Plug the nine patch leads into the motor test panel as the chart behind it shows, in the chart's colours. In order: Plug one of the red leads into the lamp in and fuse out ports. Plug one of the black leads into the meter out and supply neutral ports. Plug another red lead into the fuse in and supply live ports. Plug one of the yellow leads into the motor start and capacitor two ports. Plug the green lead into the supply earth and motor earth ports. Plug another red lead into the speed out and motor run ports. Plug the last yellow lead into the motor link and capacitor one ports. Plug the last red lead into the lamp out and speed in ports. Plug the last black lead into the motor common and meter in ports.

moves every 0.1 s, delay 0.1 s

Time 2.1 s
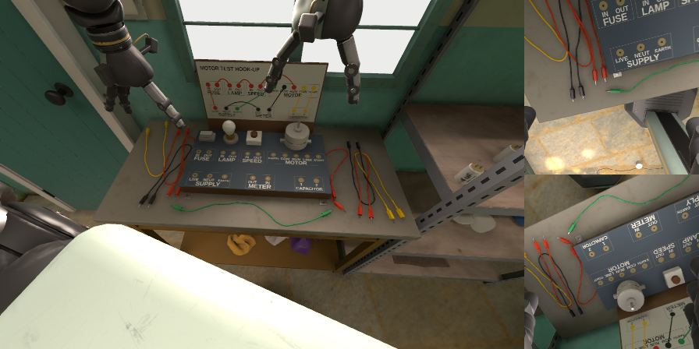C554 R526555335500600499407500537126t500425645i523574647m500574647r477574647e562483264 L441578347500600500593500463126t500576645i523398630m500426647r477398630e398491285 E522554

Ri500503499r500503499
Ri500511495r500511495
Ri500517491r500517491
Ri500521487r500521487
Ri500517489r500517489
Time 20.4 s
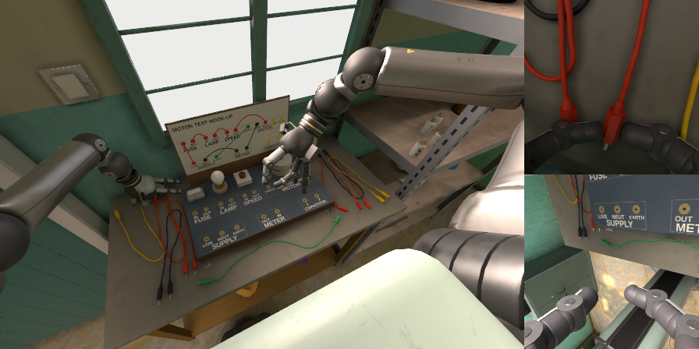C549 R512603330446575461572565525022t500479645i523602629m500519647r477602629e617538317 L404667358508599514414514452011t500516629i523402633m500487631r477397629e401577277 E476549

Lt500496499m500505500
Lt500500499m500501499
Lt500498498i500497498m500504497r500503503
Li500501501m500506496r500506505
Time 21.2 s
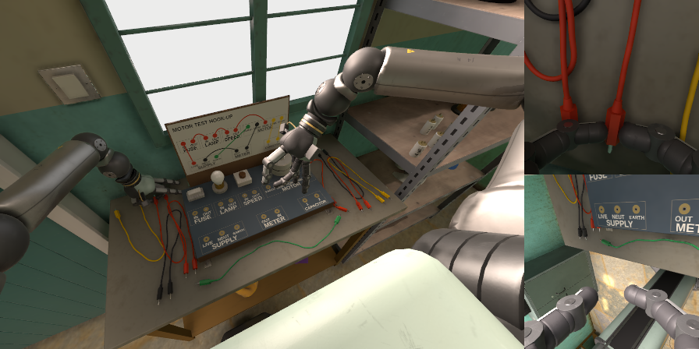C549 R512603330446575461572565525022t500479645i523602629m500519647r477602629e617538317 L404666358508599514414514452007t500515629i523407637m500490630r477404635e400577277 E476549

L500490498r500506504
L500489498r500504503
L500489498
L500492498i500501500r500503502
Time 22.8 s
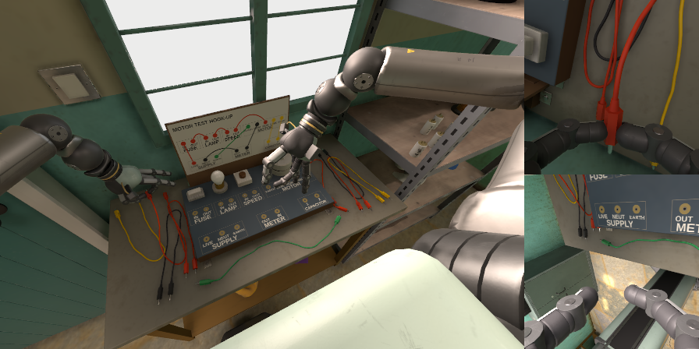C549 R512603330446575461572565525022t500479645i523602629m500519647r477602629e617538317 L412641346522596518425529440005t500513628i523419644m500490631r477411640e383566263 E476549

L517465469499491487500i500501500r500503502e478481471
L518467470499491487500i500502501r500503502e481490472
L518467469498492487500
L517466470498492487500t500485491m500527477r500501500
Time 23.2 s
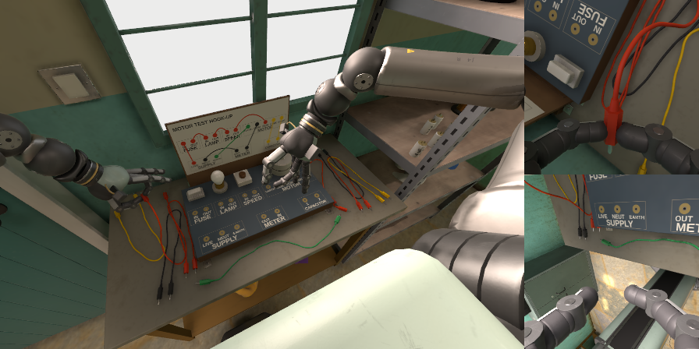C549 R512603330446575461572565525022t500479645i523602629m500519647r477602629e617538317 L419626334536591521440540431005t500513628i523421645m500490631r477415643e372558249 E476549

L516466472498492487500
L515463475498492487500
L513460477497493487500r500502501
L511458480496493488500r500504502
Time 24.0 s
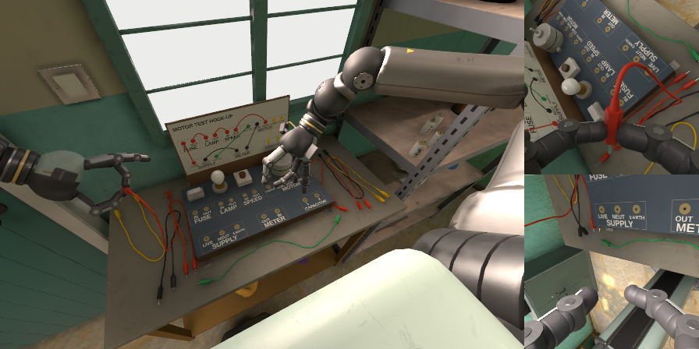C549 R512603331446575461572564525022t500479645i523602629m500519647r477602629e617537317 L430592316562574526476550417005t500513628i523422645m500490631r477420644e364554228 E476549

L505453491496494487500
L504454492495495487500
L503454493495495487500
L503453494495495487500
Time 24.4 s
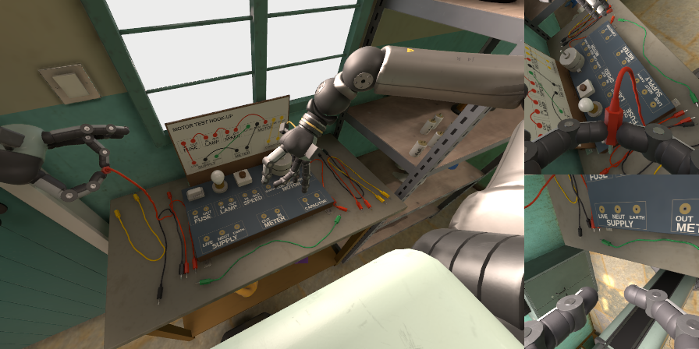C549 R512603331446575461572564525022t500479645i523602629m500519647r477602629e617537317 L433569313574562528495546411005t500513628i523422645m500490631r477420644e363551223 E476549

L502453495494495487500
L502453496494495487500
L502452496494496487500e500493502
L502454496494497487500
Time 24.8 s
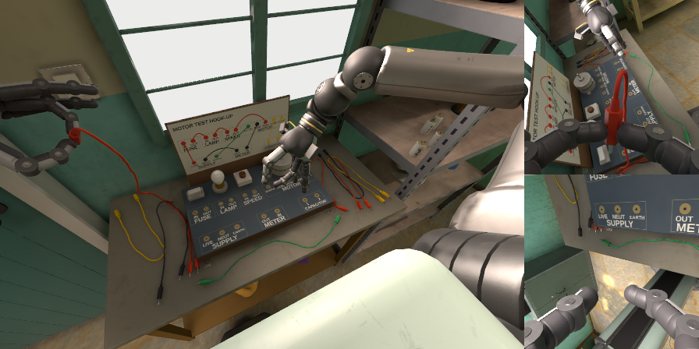C549 R512603331446575461572564525022t500479645i523602629m500519647r477602629e617537317 L433551311581551529508539408005t500513628i523422645m500490631r477420644e363550223 E476549

L501455497494497486500
L501460498493497487500t500485492m500527476r500502500
L500464499493497487500
L501469499493497487500
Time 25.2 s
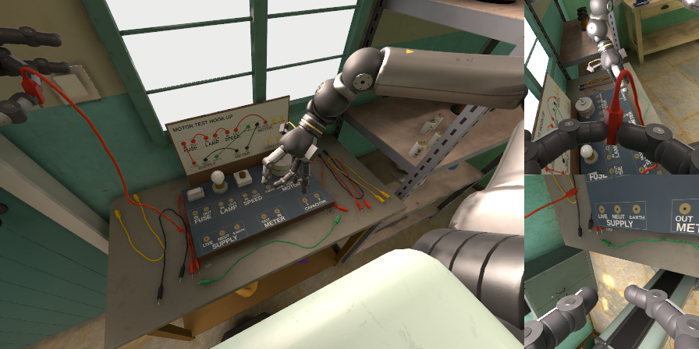C549 R512603331446575461572564525022t500479645i523602629m500519647r477602629e617538318 L434533311588537528519527406005t500513629i523422645m500490631r477421645e364549224 E476549

L500476498493498487500
L500480498494498488500
L500488498496499492500
hold
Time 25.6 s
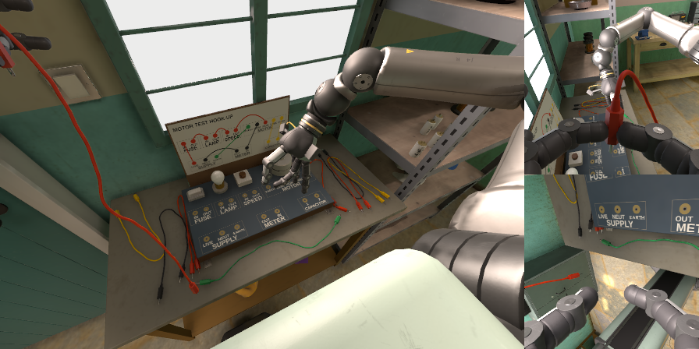C549 R512603331446575461572564525022t500479645i523602629m500519647r477602629e617538317 L434523311593524528526513404005t500513629i523422645m500490631r477422645e364552226 E476549

L501499499
hold
hold
hold
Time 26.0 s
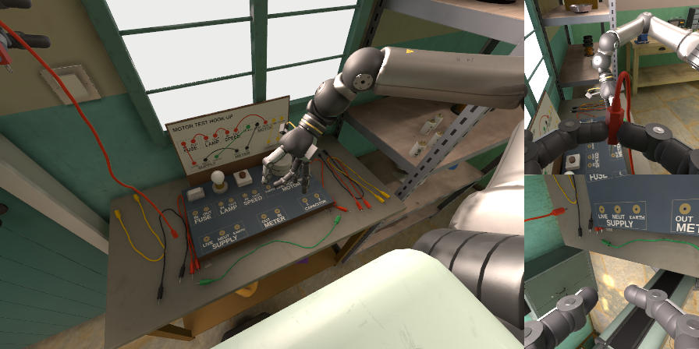C549 R512603331446575461572564525022t500479645i523602629m500519647r477602629e617538317 L434522311593523528526512404005t500513629i523422645m500490631r477422645e364553226 E476549

L501500499
L502500499
hold
hold
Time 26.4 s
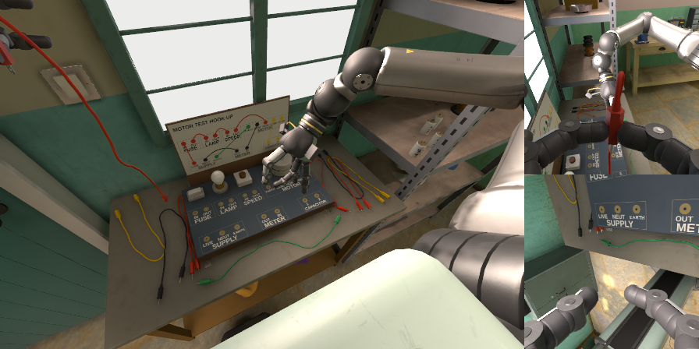C549 R512603331446575461572564525022t500479645i523602629m500519647r477602629e617538317 L434523311593523528526513404005t500513629i523422645m500491631r477422645e364553227 E476549

hold
hold
hold
hold
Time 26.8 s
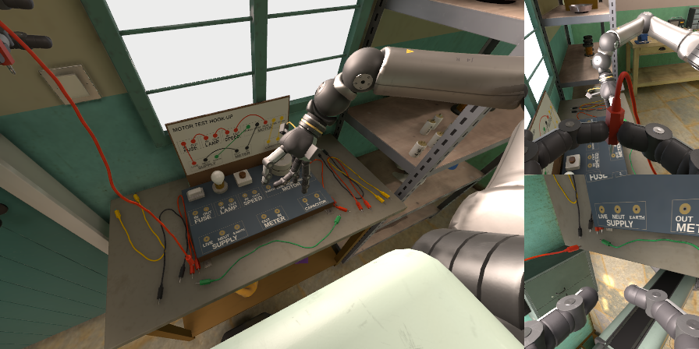C549 R512603331446575461572564525022t500479645i523602629m500519647r477602629e617538317 L434523311593523528526513404005t500513629i523422645m500491631r477422645e364553227 E476549

hold
hold
hold
hold
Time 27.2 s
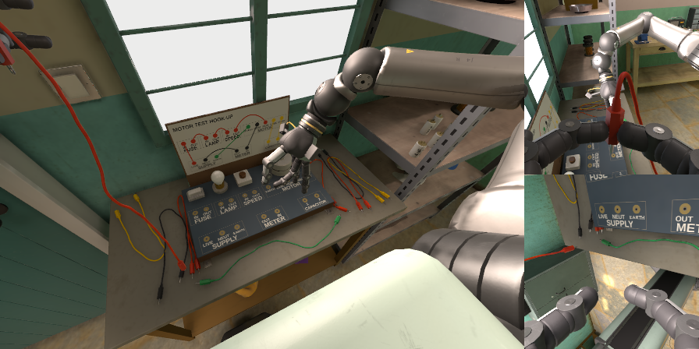C549 R512603331446575461572564525022t500479645i523602629m500519647r477602629e617538317 L434523311593523528526513404005t500513629i523422645m500491631r477422645e364553227 E476549

hold
hold
hold
hold
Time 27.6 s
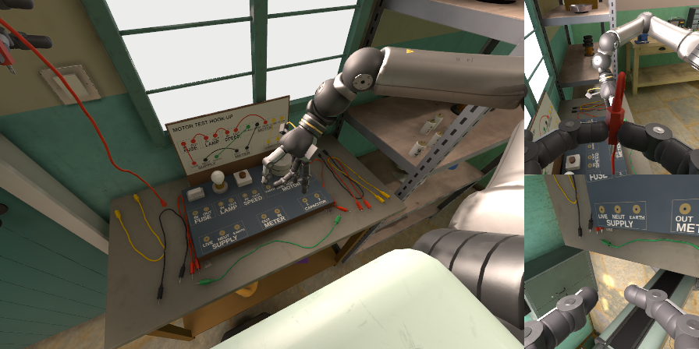C549 R512603331446575461572564525022t500479645i523602629m500519647r477602629e617538317 L434523311593523528526513404005t500513629i523422645m500491631r477422645e364553227 E476549

hold
hold
hold
hold
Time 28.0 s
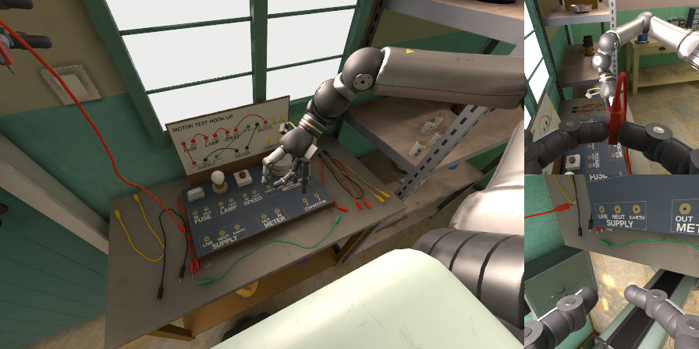C549 R512603331446575461572564525022t500479645i523602629m500519647r477602629e617538317 L434523311593523528526513404005t500513629i523422645m500491631r477422645e364553227 E476549

hold
hold
hold
hold
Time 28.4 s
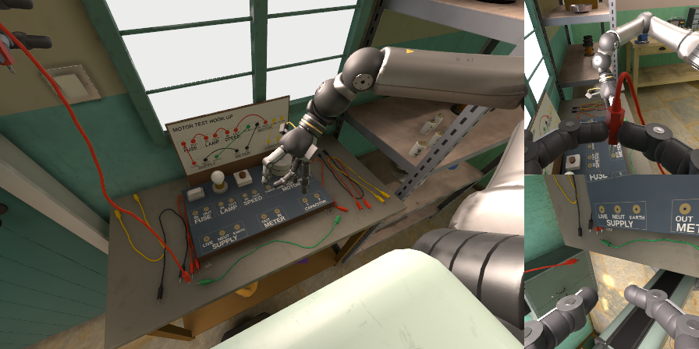C549 R512603331446575461572564525022t500479645i523602629m500519647r477602629e617538317 L434523311593523528526513404005t500513629i523422645m500491631r477422645e364553227 E476549

hold
hold
hold
hold
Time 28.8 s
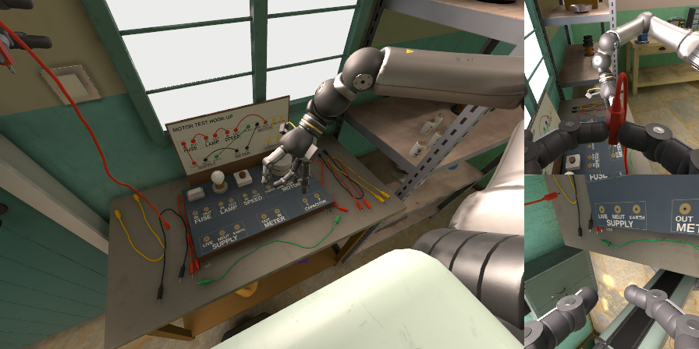C549 R512603331446575461572564525022t500479645i523602629m500519647r477602629e617538317 L434523311593523528526513404005t500513629i523422645m500491631r477422645e364553227 E476549

hold
hold
hold
hold
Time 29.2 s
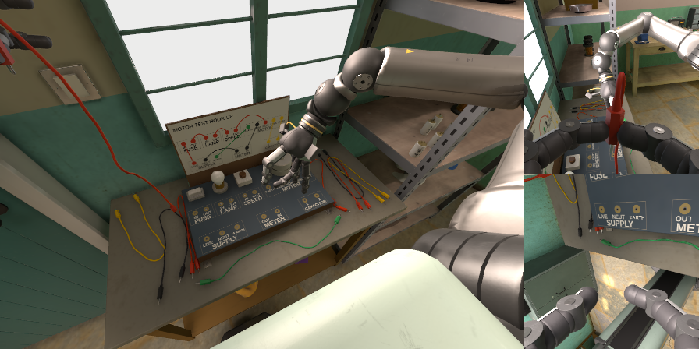C549 R512603331446575461572564525022t500479645i523602629m500519647r477602629e617538317 L434523311593523528526513404005t500513629i523422645m500491631r477422645e364553227 E476549

Lm500527475r500500501
hold
hold
hold
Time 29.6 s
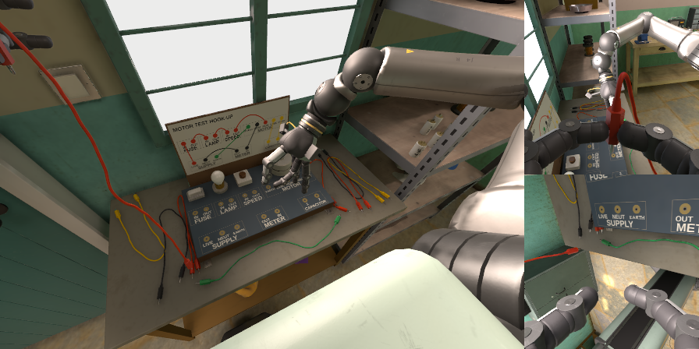C549 R512603331446575461572564525022t500479645i523602629m500519647r477602629e617538317 L434523311593523528526513404005t500513630i523422645m500491631r477421645e364553227 E476549

hold
hold
hold
hold
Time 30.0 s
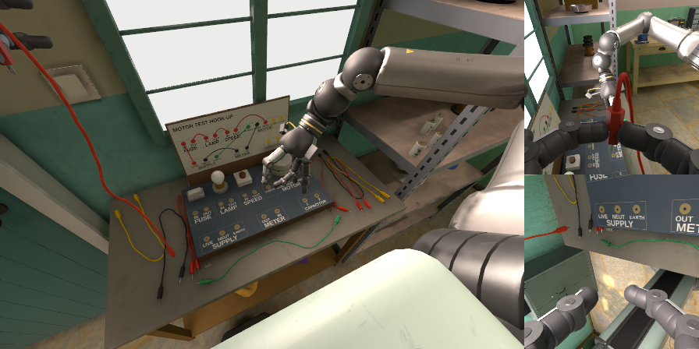C549 R512603331446575461572564525022t500479645i523602629m500519647r477602629e617538317 L434523311593523528526513404005t500513630i523422645m500491631r477422645e364553227 E476549

hold
hold
hold
hold
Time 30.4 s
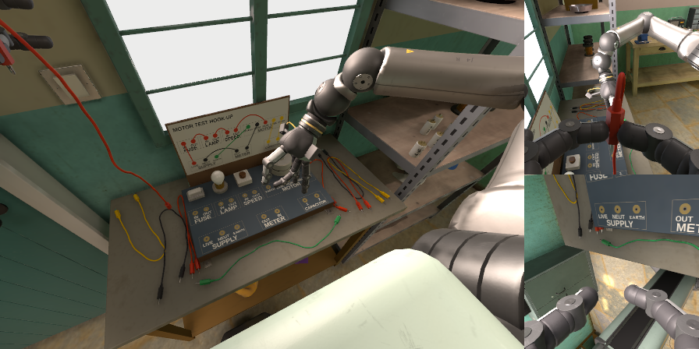C549 R512603331446575461572564525022t500479645i523602629m500519647r477602629e617538317 L434523311593523528526513404005t500514630i523422645m500491631r477422645e364553227 E476549

hold
hold
hold
hold
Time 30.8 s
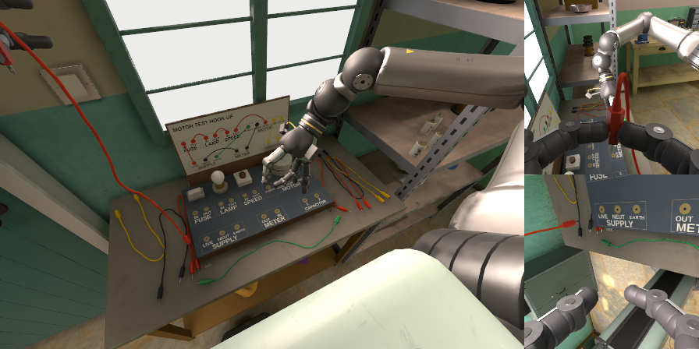C549 R512603331446575461572564525022t500479645i523602629m500519647r477602629e617538317 L434523311593523528526513404005t500514630i523422645m500491631r477422645e364553227 E476549

L495502490
L490505481
L487506477
L487506477
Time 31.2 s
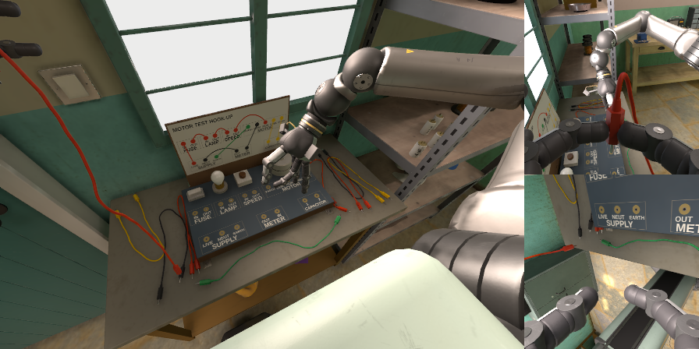C549 R512603331446575461572565525022t500479645i523602629m500519647r477602629e617538317 L431524306593523528526513404005t500514630i523422645m500491631r477422645e363554222 E476549

L487506478
L488506479
L489506480
L488506479
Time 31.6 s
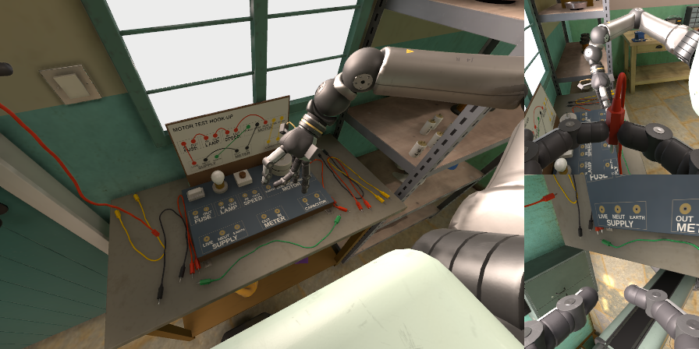C549 R512603331446575461572564525022t500479645i523602629m500519647r477602629e617538318 L425527297593523528526513404005t500514630i523422645m500491631r477422645e362556212 E476549

L488506478
L488506478
L488505479
L488505479
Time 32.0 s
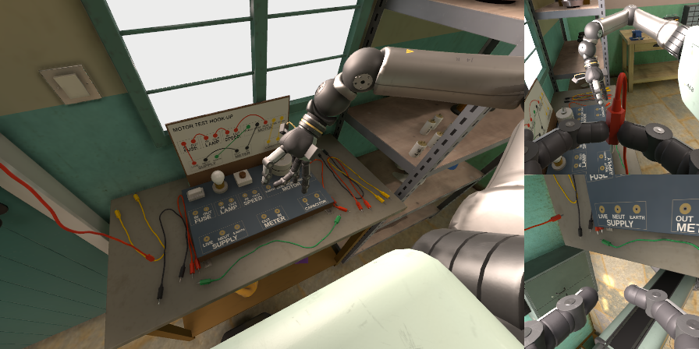C549 R512603331446575461572564525022t500479645i523602629m500519647r477602629e617538318 L419530288593523528526513404005t500514630i523422645m500491631r477422645e363556198 E476549

R501500499 L489506479
L490509480
L498518488
L507527498
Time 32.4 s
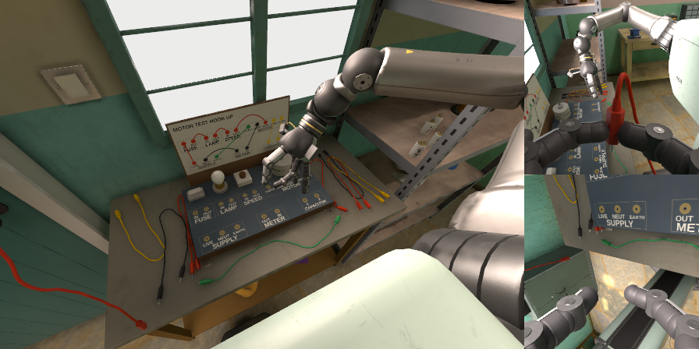C549 R512604331446575461572564525022t500479645i523602629m500519647r477602629e617538318 L414534281593523528526513404005t500514630i523422645m500491631r477422645e365554188 E476549

L518530507
L526530512
L534527516
L539524519
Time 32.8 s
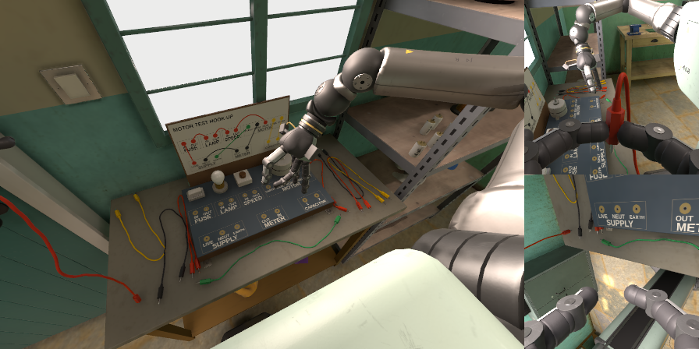C549 R512604331446575461572564525022t500479645i523602629m500519647r477602629e617538318 L423547285593523528526513404005t500514630i523422645m500491631r477422645e366553183 E476549

L543524521
L543522521
L544524521
L543525521
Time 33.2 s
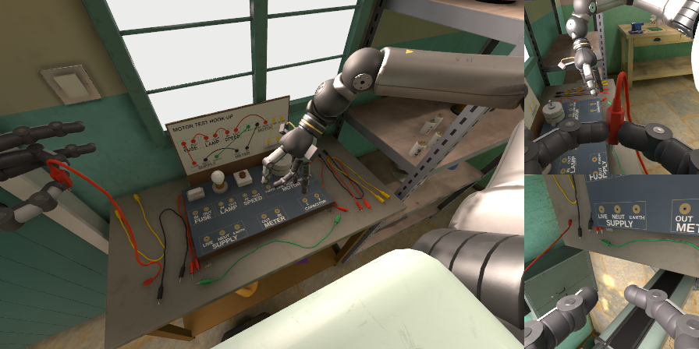C549 R512604331446575461572564525022t500479645i523602629m500519647r477602629e617538318 L441557294593523528525513404005t500514630i523422645m500491631r477422645e364565195 E476549

L542527521e502523538
L540529520
L539533519
L536536518
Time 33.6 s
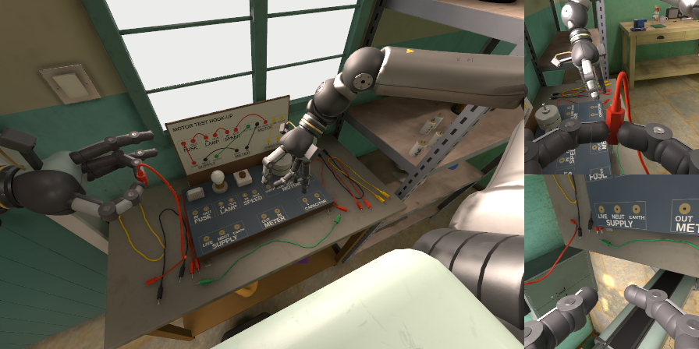C549 R512603331446575461572564525022t500479645i523602629m500519647r477602629e617538317 L458569304593523528525513404005t500514630i523422645m500491631r477422645e365575211 E476549

L534540517500499499500
L531542515
L526543513
L522545510
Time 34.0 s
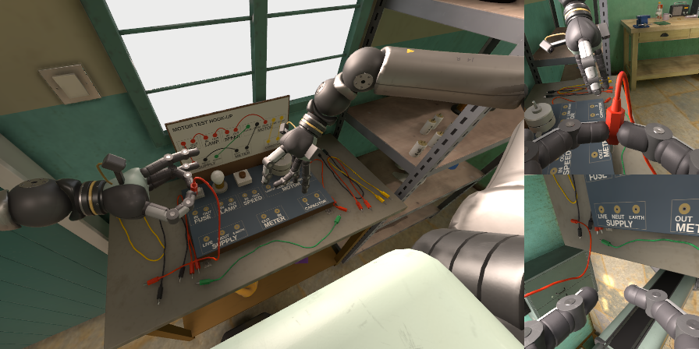C549 R512603331446575461572564525022t500479645i523602629m500519647r477602629e617538317 L473587311593522528526512404005t500514630i523422645m500491631r477422645e370587223 E476549

L518546508
L513543506
L508537503e508512503
L505531501
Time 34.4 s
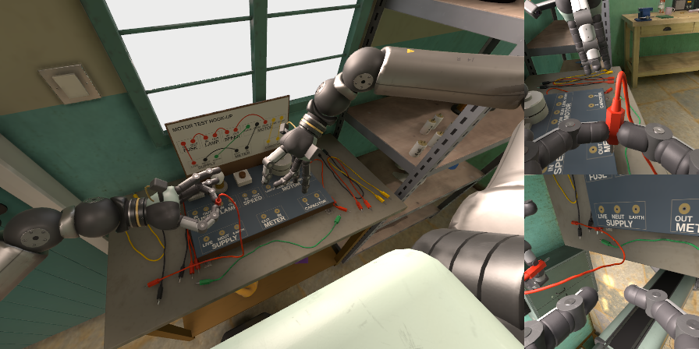C549 R512603331446575461572564525022t500479645i523602629m500519647r477602629e617538317 L480607315593522528526512404005t500514630i523422645m500491631r477422645e376597227 E476549

L502516500
L501504499
hold
hold
hold
